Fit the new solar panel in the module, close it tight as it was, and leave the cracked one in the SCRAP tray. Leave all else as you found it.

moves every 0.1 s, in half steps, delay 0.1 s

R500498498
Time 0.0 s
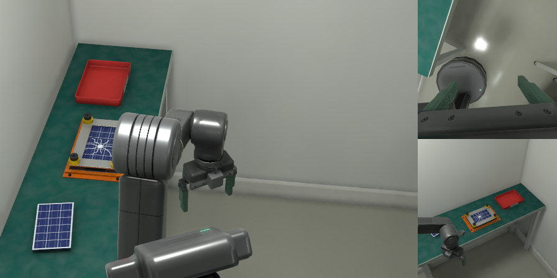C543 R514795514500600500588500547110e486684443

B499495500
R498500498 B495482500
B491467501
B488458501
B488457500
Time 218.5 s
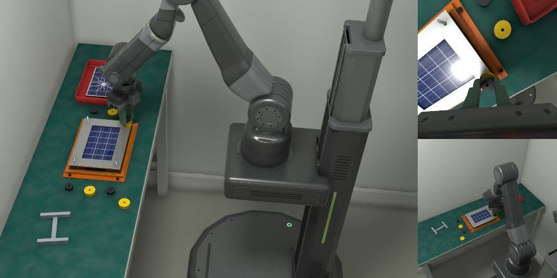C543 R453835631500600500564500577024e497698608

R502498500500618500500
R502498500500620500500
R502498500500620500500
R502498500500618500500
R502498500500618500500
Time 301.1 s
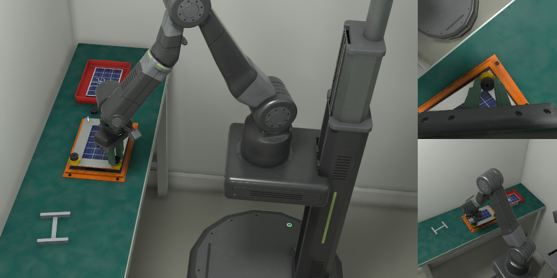C543 R450835586500600500434500425023e499697582

R502500500500618500500
R502500500500618500500
R502498500500618500500
R502500500500618500500
R502500500500620500500
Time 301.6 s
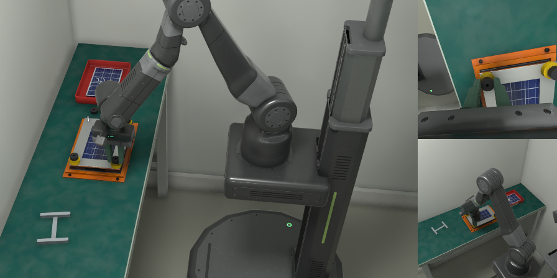C543 R450835586500600500404500527022e499697582

R502498500500620500500
R502498500500618500500
R502498500500618500500
R502500500500618500500
R502500500500618500500
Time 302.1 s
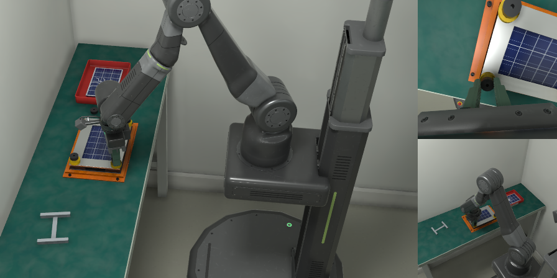C543 R450835586501600500483500599022e498697582

R502500500500618500500
R502500500500618500500
R502500500500618500500
R502500500500620500500
R502500500500620500500
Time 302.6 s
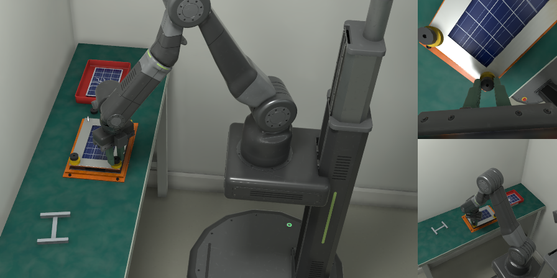C543 R450835586500600500581500558022e498697582

R502500500500618500500
R502498500500618500500
R502500500500618500500
R502500500500612500511
R502498500500580500500
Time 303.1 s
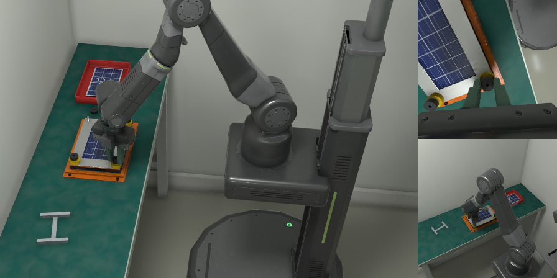C543 R450835586500600500587500451022e499697582

R502498500500544500500
R502498500500518500500
hold
R500500500500500500500
hold
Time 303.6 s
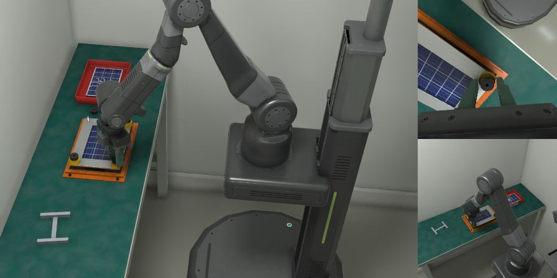C543 R450835586500600500561500421033e499697582

R502498502
hold
hold
hold
R502500500500450500500
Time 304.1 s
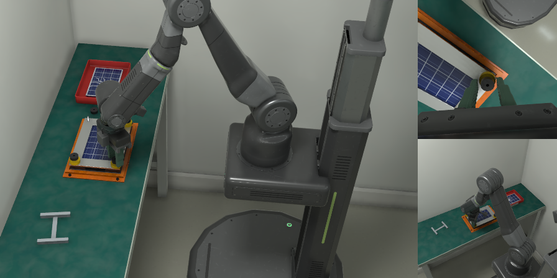C543 R450835586500600500561500421033e499697582

R502500500500400500500
R502498500500384500500
R502498500500382500500
R502498500500382500500
R500498500500382500500
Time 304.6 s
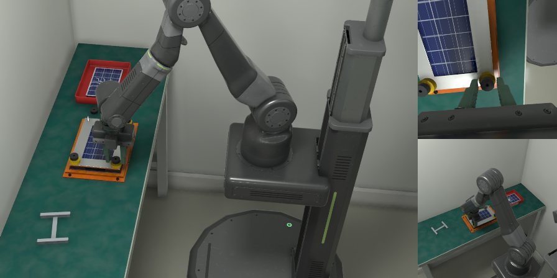C543 R450835586500600500600500501033e499697582

R502498502500382500500
R502500502500382500500
R502500500500382500500
R502498500500382500500
R502498500500382500500
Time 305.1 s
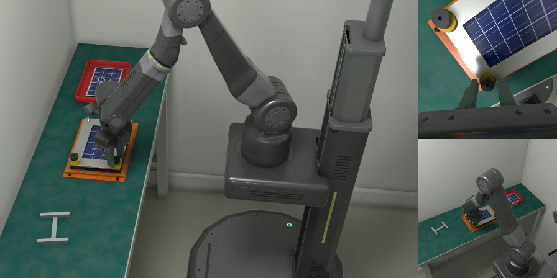C543 R450835586500600500542500591033e498697582

R502498500500382500500
R502500500500380500500
R502498502500380500500
R502498502500382500500
R502498500500382500500
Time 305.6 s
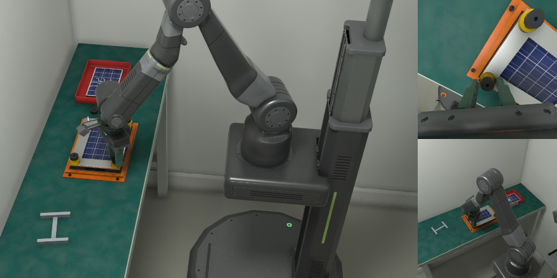C543 R450835586500600500436500577033e498697582

R502500500500382500500
R500500500500382500500
R500498502500382500500
R502498502500382500500
R502498500500382500500
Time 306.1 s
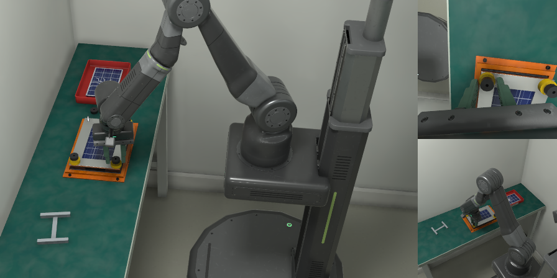C543 R450835586501600500403501476033e498697582

R502498500500382502500
R502498500500382502500
R502498502500388500484
R502500500500420500500
R502500500500456500500
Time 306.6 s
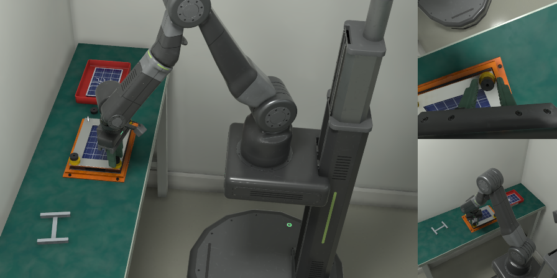C543 R450835586500600500474500403033e499697582

R502498500500482500500
hold
hold
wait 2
R502498502500550500500
R502498502500600500500
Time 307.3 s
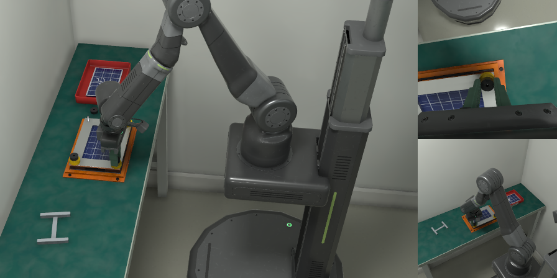C543 R450835586500600500486500401022e499697582

R502498502500616500500
R502498500500616500500
R502498500500618500500
R502498500500620500500
R502498500500618500500
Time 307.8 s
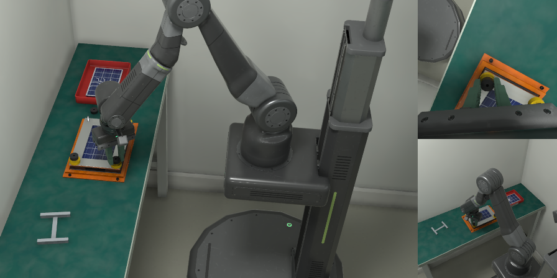C543 R450835586500600500408501461022e498697582

R502498500500618500500
R502498500500618500500
R502498500500618500500
R502498500500618500500
R502498500500620500500
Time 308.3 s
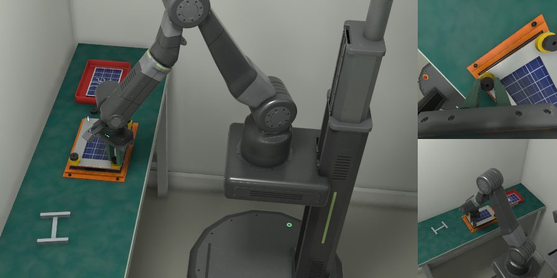C543 R450835586501600500425500566022e498697582

R502498500500620500500
R502498500500618500500
R502498500500618500500
R502498500500618500500
R502498500500618500500
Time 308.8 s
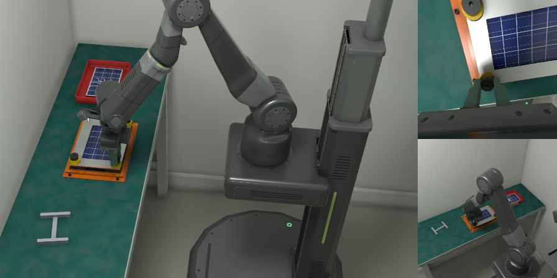C543 R450835586500600500528500596022e498697582

R502498500500618500500
R502498500500618500500
R502498500500618500500
R502498500500618500500
R502498500500620500500
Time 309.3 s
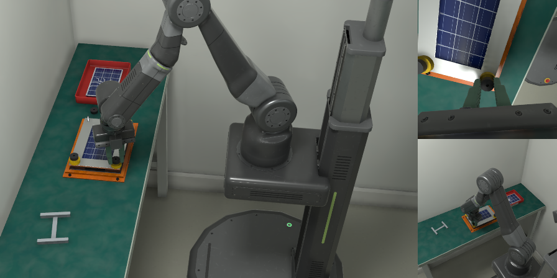C543 R450835586500600500599500517022e498697582

R502498502500620500500
R502498502500612500512
R502498500500580500500
R502498500500544500500
R502498500500518500500
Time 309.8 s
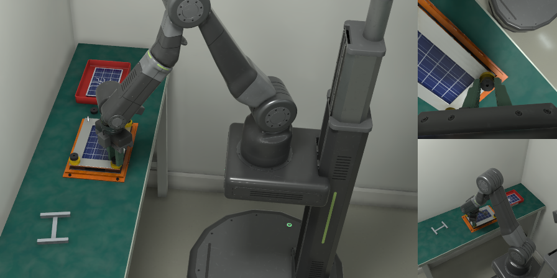C543 R450835586500600500567500426034e498697582

hold
hold
hold
hold
R502500502500452500500
R502500502500404500500
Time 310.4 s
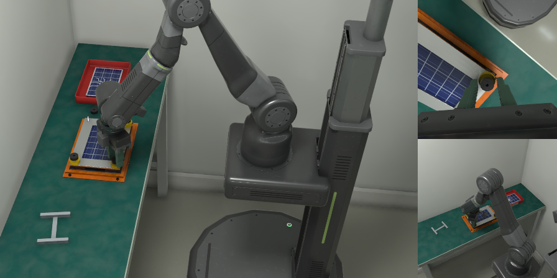C543 R450835586500600500564500424034e498697582

R502498500500388500500
R502498500500388500500
R502498500500386500500
R502498502500386500500
R502498502500386500500
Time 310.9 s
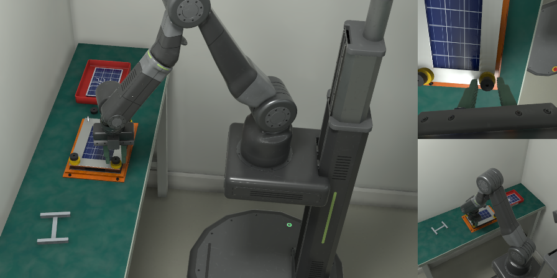C543 R450835586500600500598500519034e498697582

R502500500500386500500
R502500500500386500500
R502498500500386500500
R502498502500388500500
R500498502500388500500
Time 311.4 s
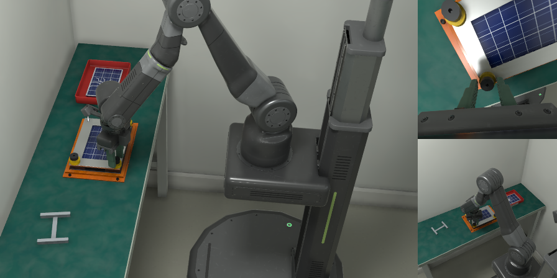C543 R450835586500600500529500596034e498697582

R500498500500386500500
R502498500500386500500
R502500500500386500500
R502500502500386500500
R502498502500386500500
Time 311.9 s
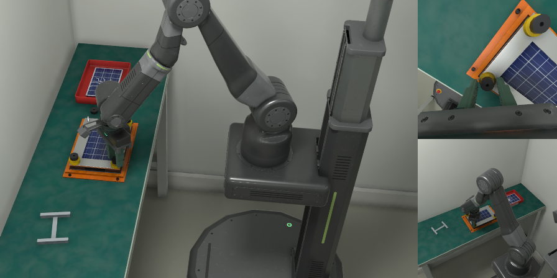C543 R450835586501600500430500571034e498698582

R502498500500394502466
R502498500500430502500
R502498500500470500500
R502498502500492500500
R502500502500498500500
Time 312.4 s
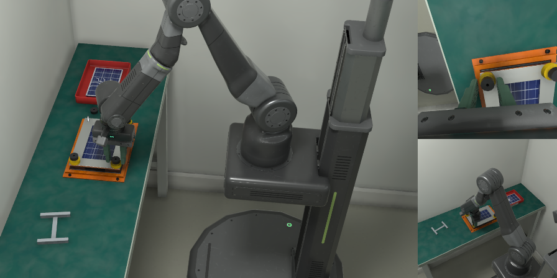C543 R450835586500600500401500514024e498697582

hold
hold
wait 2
R502500500500546500500
R502500500500590500500
R502500500500606500500
